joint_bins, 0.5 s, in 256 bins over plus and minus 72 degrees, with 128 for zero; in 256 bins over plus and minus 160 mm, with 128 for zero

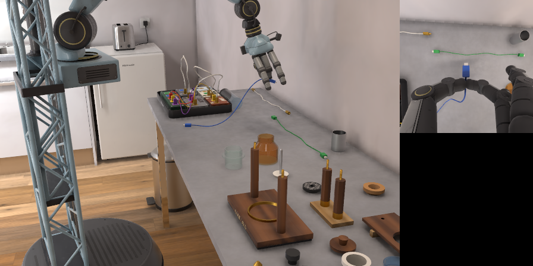R joints 23 34 2 109 -5 21 88, 712 -256 217, 25 -11 -96, -25 -97 5, 0, tips 0 -12 159, 30 95 176, 0 7 161, -30 95 176. Torso joints 575. Base. Camera -250 -1659 599, 41 85 -33, 90 -44 -3

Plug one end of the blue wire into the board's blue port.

144 112 139 129 131 160 97 0 128 128 128 128 128 128 128 128 128 128 128 128 128 128 128 128
